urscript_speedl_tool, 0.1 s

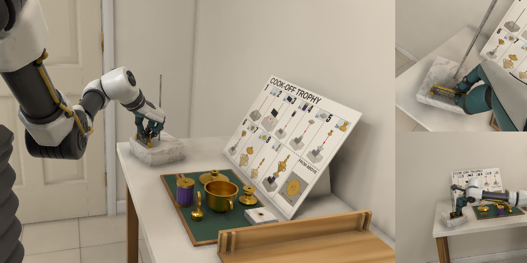R -130 411 1093, -13 96 26, 87 -2 49, 0, tips 15 37 124, 24 51 126, 6 53 124, -10 43 56, -22 42 51. Base. Camera 498, 2 34 94, 100 -6 0

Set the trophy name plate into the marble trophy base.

speedl(in_tool([0.000, 0.000, 0.000, 0.00, 0.00, 0.00]), a=5)
rq_move(255)
set_thumb([0.000, 0.000, 0.000])
set_index([0.000, 0.000, 0.000])
set_middle([0.000, 0.000, 0.000])
set_ring([0.000, 0.000, 0.000])
set_little([0.000, 0.000, 0.000])
set_base([0.000, 0.000, 0.00])
